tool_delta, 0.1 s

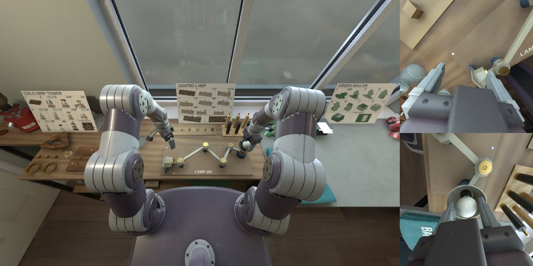R 275 673 400, 0 100 0, -35 0 94, 53. L -189 673 422, 0 100 0, 64 0 -77, 94. Base. Head 0 54. Camera 823, 0 81 58, 100 0 0

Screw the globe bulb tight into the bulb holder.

R500500500501499449500 L500500500 B500500500
